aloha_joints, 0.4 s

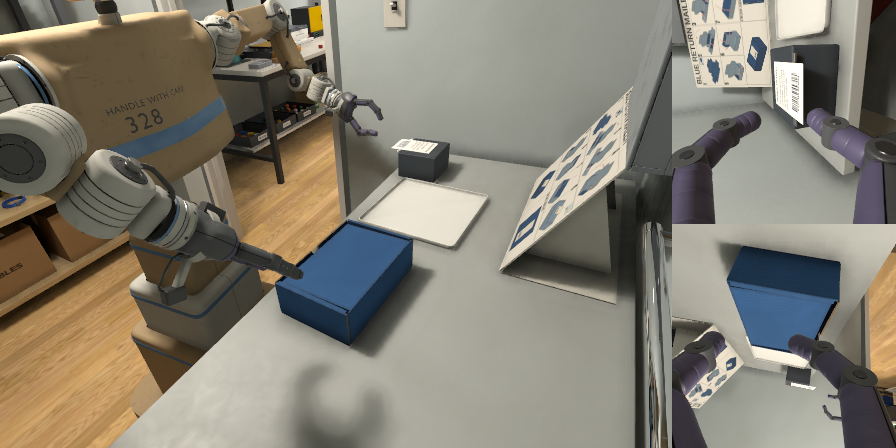R joints 103 56 -102 98 -49 21 -33, 471 -232 174, 23 59 -77, -97 16 -17, 50, tips 0 -56 146, 0 11 147. L joints 51 102 -113 112 40 9 77, 368 496 124, 91 -25 -34, -34 4 -94, 36, tips 0 27 146, 0 -26 147. Torso joints 461. Base. Camera 780 -576 525, -40 74 -54, 90 43 -8
[0.897, 1.775, -1.965, 1.952, 0.691, 0.156, 1.342, 0.29, 0.000, 0.027, 0.146, 0.000, -0.026, 0.147, 1.796, 0.973, -1.787, 1.713, -0.848, 0.366, -0.576, 0.40, 0.000, -0.056, 0.146, 0.000, 0.011, 0.147, 0.461, 0.000, 0.000, 0.000]

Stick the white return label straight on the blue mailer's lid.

[0.897, 1.775, -1.965, 1.952, 0.691, 0.156, 1.342, 0.29, 0.000, 0.027, 0.146, 0.000, -0.027, 0.147, 1.796, 0.973, -1.787, 1.713, -0.848, 0.366, -0.576, 0.19, 0.000, -0.038, 0.145, 0.000, -0.005, 0.140, 0.461, 0.000, 0.000, 0.000]
